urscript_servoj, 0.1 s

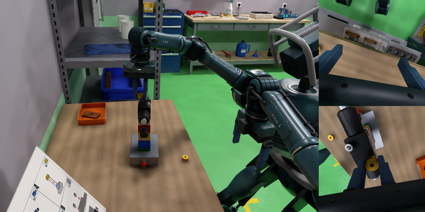R joints 125 25 -109 57 -62 104 -38, 550 -217 262, 0 0 -100, 92 -38 0, 24. L joints 104 32 -68 124 117 -106 98, 290 94 187, 0 0 -100, 0 100 0, 110. Torso joints 253. Base. Camera 734 556 646, -28 -83 -48, -95 30 3
servoj([2.1808, 0.4435, -1.9107, 0.9964, -1.0823, 1.8207, -0.6585]) # right
rq_move(199) # right
servoj([1.8219, 0.5646, -1.1939, 2.1627, 2.0501, -1.8558, 1.7093]) # left
rq_move(0) # left
set_torso([0.253])
set_base([0.000, 0.000, 0.0000])

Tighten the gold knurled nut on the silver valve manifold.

servoj([2.2068, 0.4383, -1.9661, 0.9999, -1.0399, 1.8011, -0.1928]) # right
rq_move(255) # right
servoj([1.8236, 0.5635, -1.1932, 2.1627, 2.0516, -1.8561, 1.7110]) # left
set_base([0.000, 0.000, -0.0001])
